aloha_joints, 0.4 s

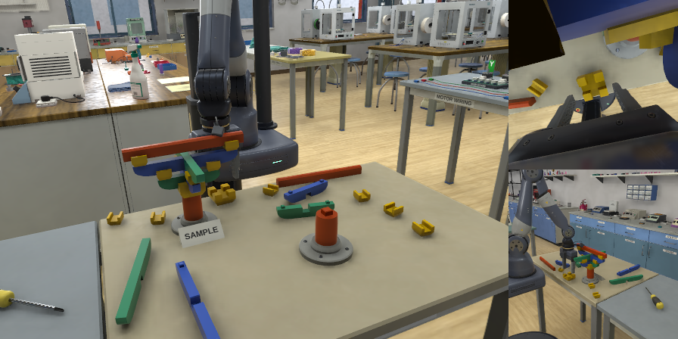R joints 28 22 125 0 34 -30, 293 -124 66, -1 0 -100, 5 -100 0, 72. Torso joints 482. Base. Camera 1136 -363 435, -86 34 -38, 38 92 -4
[0.486, 0.376, 2.182, -0.007, 0.592, -0.532, 0.66, 0.482, 0.000, 0.000, 0.000]

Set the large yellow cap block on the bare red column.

[0.492, 0.409, 2.186, 0.008, 0.555, -0.560, 0.66, 0.482, 0.000, 0.000, 0.000]
